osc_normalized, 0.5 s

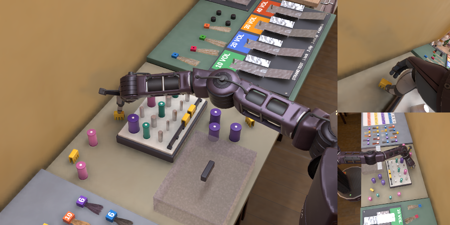R 677 -398 57, 25 4 -97, 16 -99 0, 25, tips 12 21 104, 20 58 105, 5 58 105, -8 34 56, -18 33 50. Base. Camera 319 590 1049, 14 -70 -70, -98 -19 -1

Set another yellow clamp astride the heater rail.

[0.004, -0.003, -0.094, 0.000, 0.000, 0.000, 0.38, 0.000, 0.000, 0.000, 0.000, 0.000, 0.000, 0.000, 0.000, 0.000, 0.000, 0.000, 0.000, 0.000, 0.000, 0.000, 0.000, 0.000, 0.000]
